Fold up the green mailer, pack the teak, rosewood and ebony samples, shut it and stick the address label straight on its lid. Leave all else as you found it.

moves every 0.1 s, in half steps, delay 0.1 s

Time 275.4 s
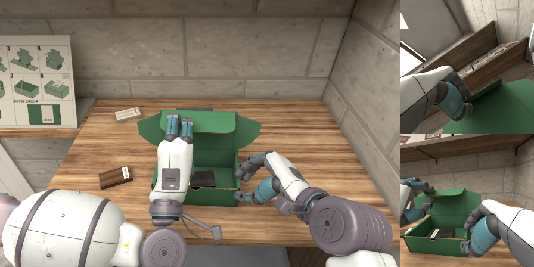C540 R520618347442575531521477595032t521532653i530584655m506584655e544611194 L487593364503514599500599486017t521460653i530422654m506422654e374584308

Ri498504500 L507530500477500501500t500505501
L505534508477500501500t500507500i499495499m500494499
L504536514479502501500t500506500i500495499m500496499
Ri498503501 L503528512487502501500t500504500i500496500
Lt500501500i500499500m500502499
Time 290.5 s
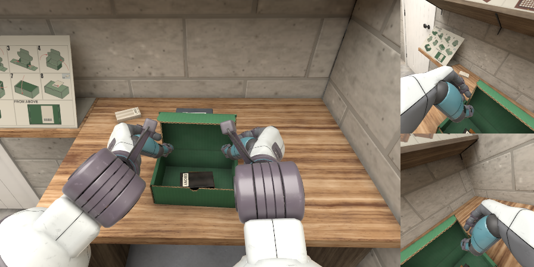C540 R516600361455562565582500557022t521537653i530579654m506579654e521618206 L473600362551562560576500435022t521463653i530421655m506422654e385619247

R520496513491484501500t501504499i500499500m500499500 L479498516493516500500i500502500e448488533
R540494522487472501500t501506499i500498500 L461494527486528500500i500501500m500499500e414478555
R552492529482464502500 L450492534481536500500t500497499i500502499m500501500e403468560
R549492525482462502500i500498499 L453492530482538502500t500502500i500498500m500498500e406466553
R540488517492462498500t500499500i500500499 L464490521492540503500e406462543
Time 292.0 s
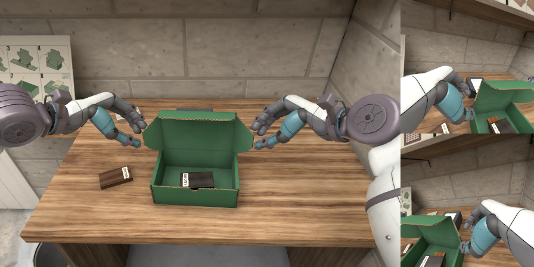C540 R532598368436576508504492600037t521529653i530587654m506587654e571589227 L458599371565576502494508400037t521471653i530413655m506413654e330588277

R501498516511464484500t500498500i500502500m500502500 L499496517511536514500t500502500i500499500m500499500
R499498517511466484500t501496500i500503500m500503500 L501496516512536516500t500503500i500497500m500497500
R497496518511466484500t501498500 L502496518512536516500i500499500
R496498517511466484500t500497500i500503500m500503500 L504498517511536514500t501503500i500497500m500496500
R493498519513468487500 L507496519515534512500
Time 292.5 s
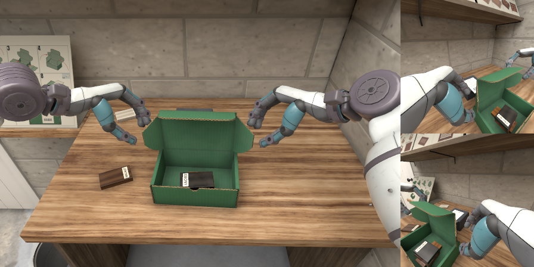C540 R532598372447585497470484594044t521526653i530590654m506591654e572583239 L458598374552585492461515409044t521474653i530410655m506409654e325574290

R482496528520472494500t500498500 L520496528523530502500i500498500
R470496531527478504500 L532496527527524490500t500501500
R467496512527488516500 L533496507522512479500
R470494486522498527500 L528492484519500471500
R473492472518506531500 L526494469515494467500
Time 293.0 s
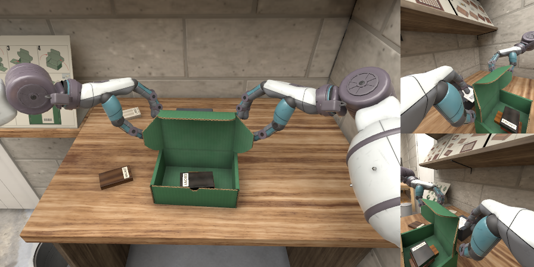C540 R525597376441580506458463583047t521524653i530592654m506592654e565587243 L465597378559581500451536421048t521476653i530408655m506407654e327575290

R476494473511510529500i500501500 L526496469509490470500
R474500488491508515500t500501500i500499500m500499500 L527500483490492485500t500499500i500501500m500501500
R472506501473504503500 L530506495474498500500m500502500
R473506506471500495500t501503500 L530504502470500509500t501496500i500502500m500501500
R477510498477500491500t502507500i500497500m500498500 L524508497480498513500t501492499i500504499m500502499
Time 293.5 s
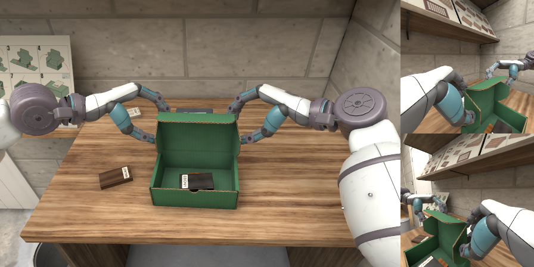C540 R518597373433575502466467588046t520524653i530591654m506591654e563590240 L472596374566575495458532415046t520476653i530409655m506409654e333582288

R483500485500504486500t502510499i500495500m500497500 L515502483504496514500t502490499i500506499m500503499
R488492474524508482500t501499500i500501500m500501500 L507494474526494514500t501502500i500499500m500500501
R491494468535508480500t501496500m500502500 L504496469536494515500i500497501m500499501
R493494471535506480500m500502500 L505496471537494517500t501506501
R495496477535506480500t502496500 L506498475537492517500t501504501m500499500
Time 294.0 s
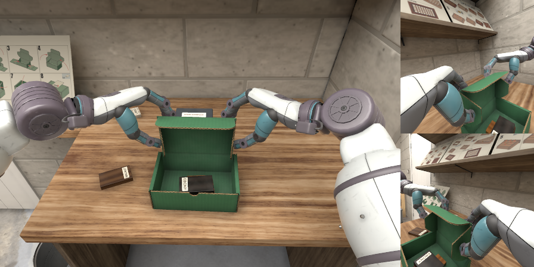C540 R516596368446582519465458584046t520524653i530591654m506591654e565593229 L474596369556582512457541420046t521475653i530409655m506409655e336588283

R494502480531506482500 L503502479534494516500
R496502486520504490500 L503502486523496509500
Rt502500501
Lt501499500
Rt502502501
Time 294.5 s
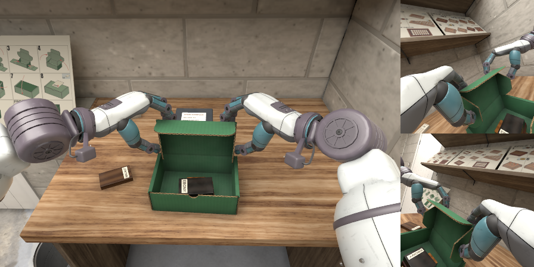C540 R515596366454583532463449578049t521522653i530591654m506591654e564596222 L474596367549583527456551426050t521478654i530408655m506409655e338593277

L500502500t501498499i500501499
Rt502502500
Lt501497500
Lt501499500i500500499
R499504498502498503500i500501500m500501500 L498504497501502497500i500501500
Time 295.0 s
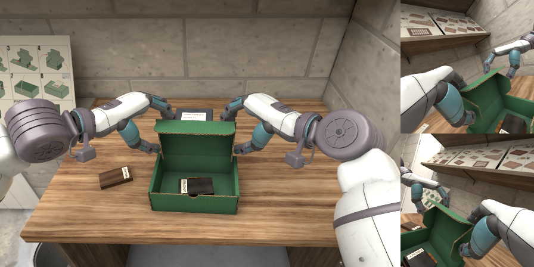C540 R515597366454583532463449578047t522524654i530591654m506591654e564596222 L474597367549583527456551426049t521477653i530408654m506409655e338593277

R497512492504494510500 L495512489502506492500t500500499i500500501
R495522482506492510500t501501499 L493520481508508490500t500498500i500501501
R496524474517498501500 L494524475519504497500
R495522470528504492500t500501500i500499500m500499500 L498524471529498505500m500501499
R494520468535506487500 L503522467534496509500t501496500i500505499m500503499
